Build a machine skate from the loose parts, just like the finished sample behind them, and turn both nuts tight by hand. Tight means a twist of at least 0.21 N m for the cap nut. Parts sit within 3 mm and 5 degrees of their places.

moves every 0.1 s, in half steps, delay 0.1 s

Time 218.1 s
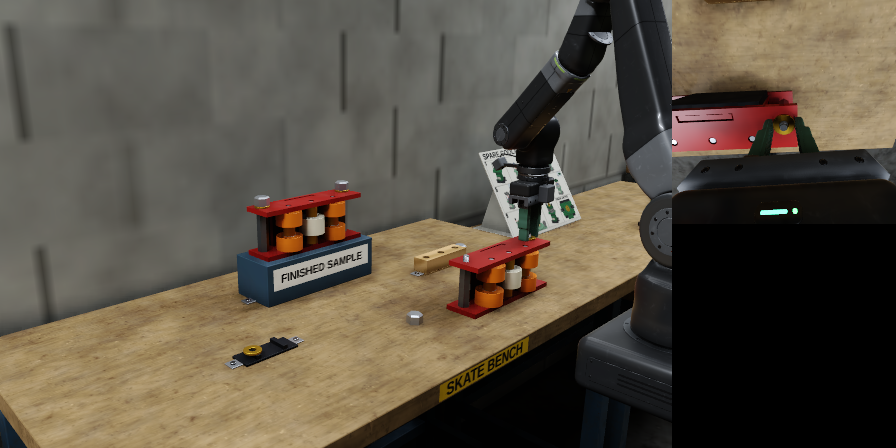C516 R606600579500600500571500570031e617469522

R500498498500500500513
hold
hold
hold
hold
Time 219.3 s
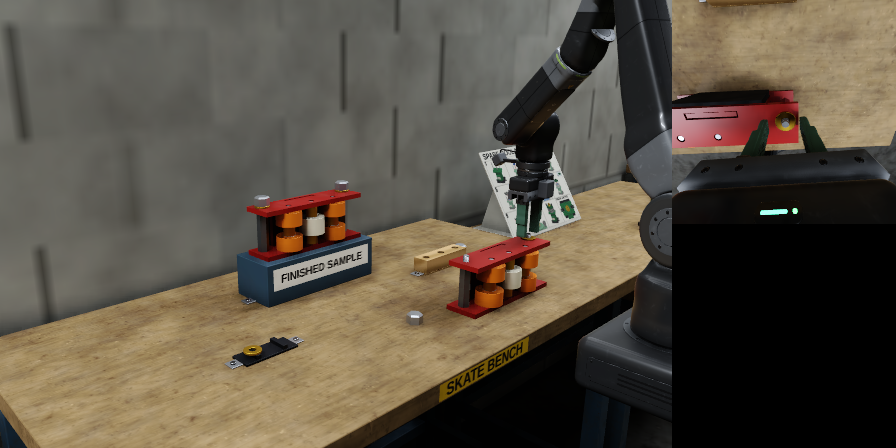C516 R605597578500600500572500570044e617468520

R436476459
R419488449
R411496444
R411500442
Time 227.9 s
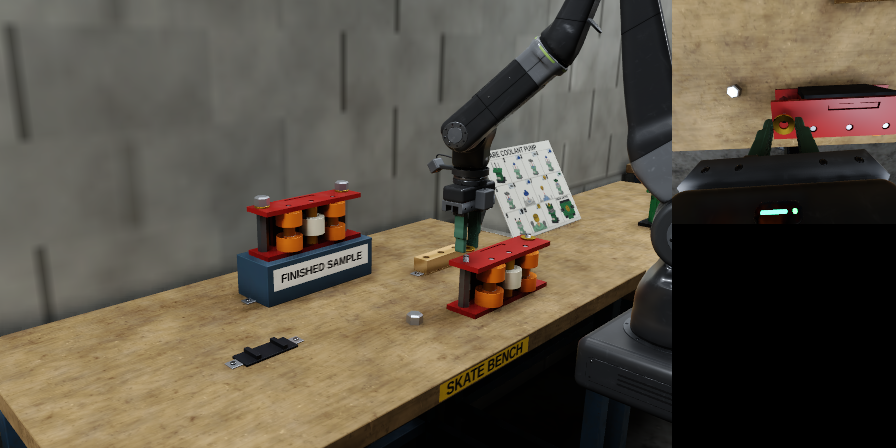C516 R564594541501600500571500570031e606465499

R502514500500500502500
R502516500
R500518500
R500516500
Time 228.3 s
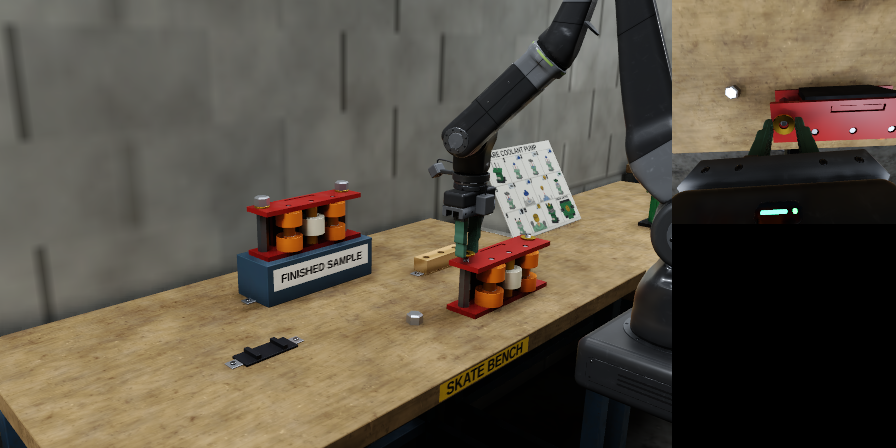C516 R564597541500600500571500570031e604466500

R502510500
R502506500
hold
hold
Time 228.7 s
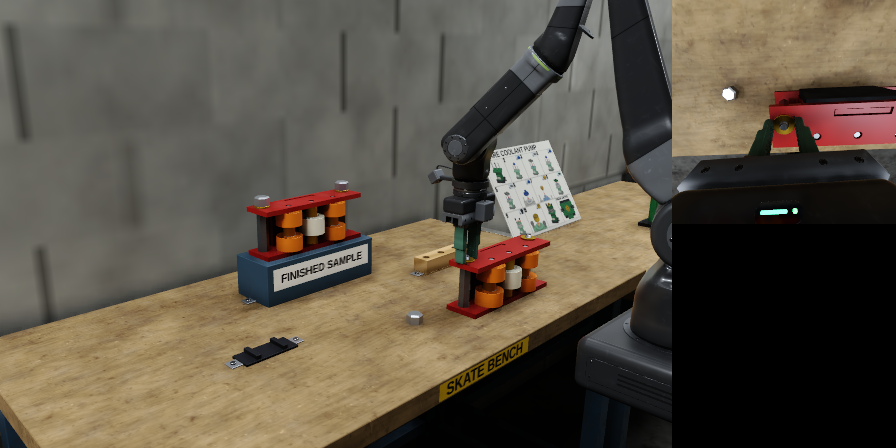C516 R564600541500600500571500570031e602467501

hold
R502500498500500500513
hold
hold
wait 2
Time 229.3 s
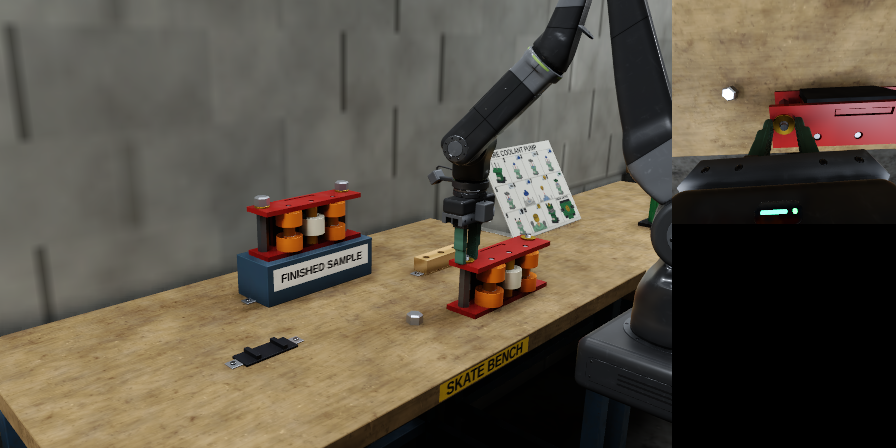C516 R564600541500600500571500570034e602467501

hold
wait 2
R500490500500498500500
R496480496500496500503
R485472489500488500500
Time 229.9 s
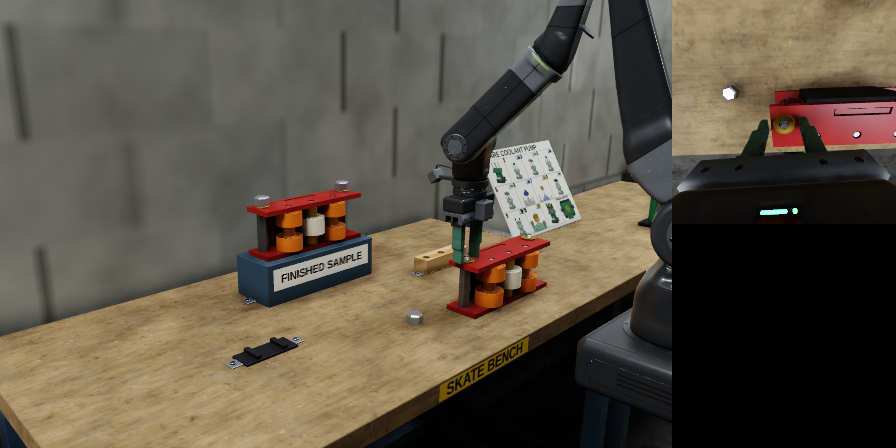C516 R564599541500600500571500571044e602466501

R472472482500478500500
R458484476500468500500
R447498470500460500500
R443516469500458500500
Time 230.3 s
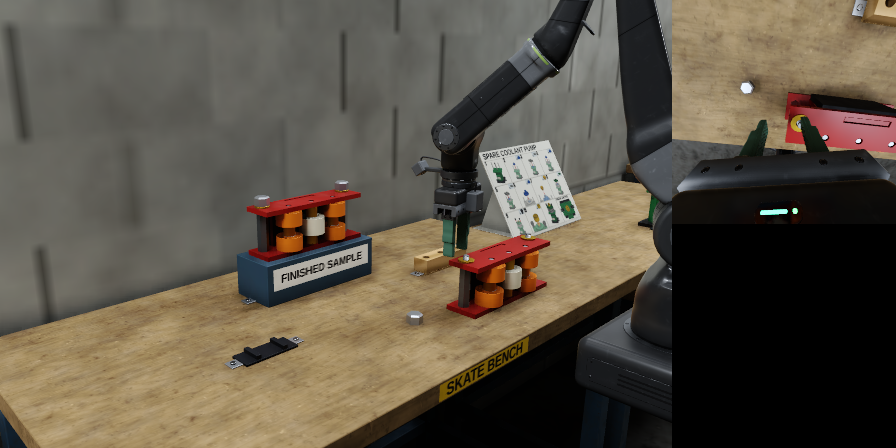C516 R556595537500600500556500583047e603465498

R441532469500458500500
R443552469500458500500
R447566470500460502500
R460572475498468502500
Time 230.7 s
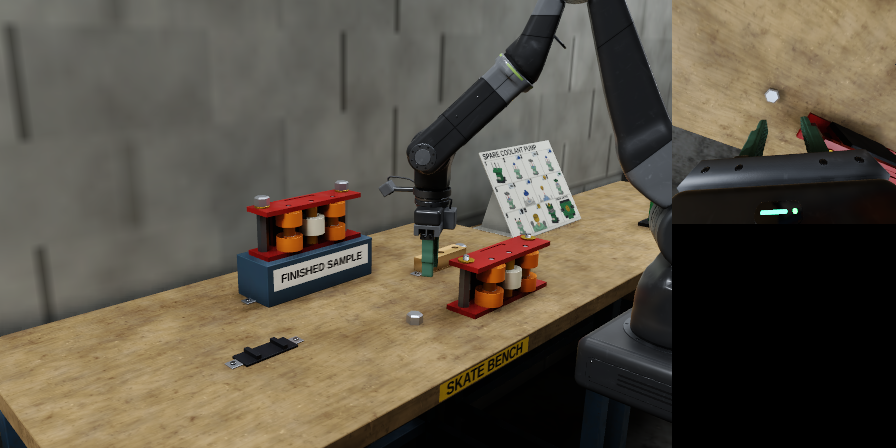C516 R543604530501600500526499597047e591470497

R470568483498478502500
R485552491500488502500
R496532496
R502514498500498500500
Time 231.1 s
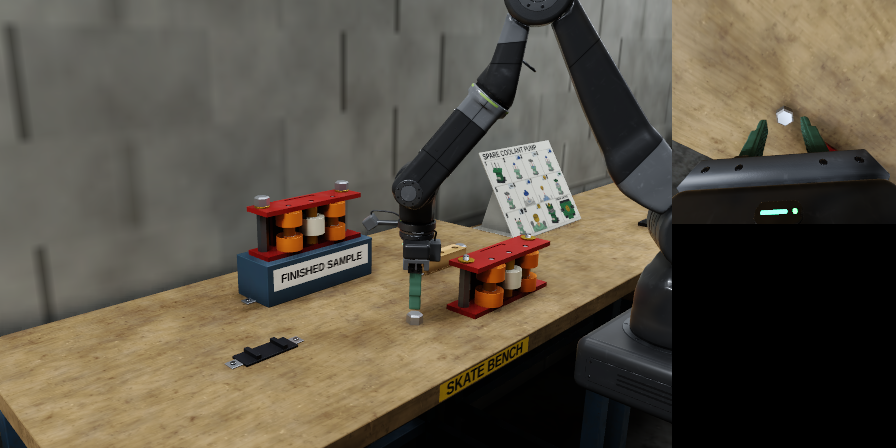C516 R537617527500600500512500599047e577479498

hold
hold
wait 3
R504498502
hold
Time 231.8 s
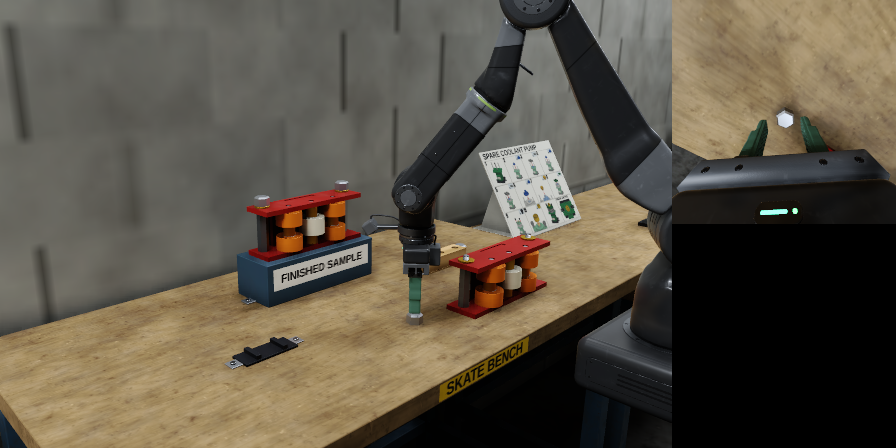C516 R537618527500600500511500599047e576480499

hold
hold
R502504500
R504512500
R504522500
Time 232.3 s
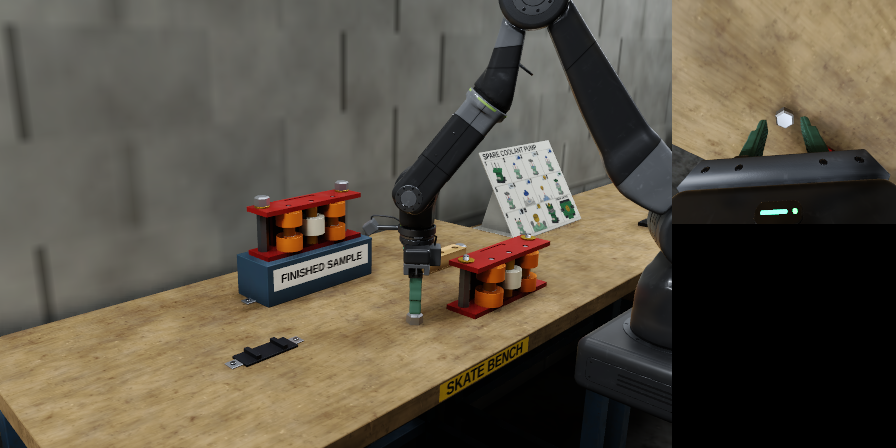C516 R538619527500600500511500599047e575480499

R504528502500502502500
R502524502
R502516500
R502508500
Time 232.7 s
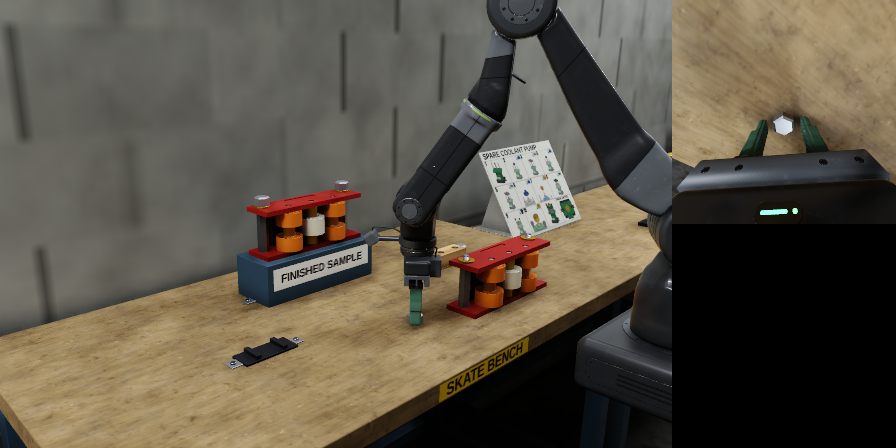C516 R538625527500600500512500599047e572483500

hold
hold
R502498500500500500460
R502498500500500500460
R502498500500500500460
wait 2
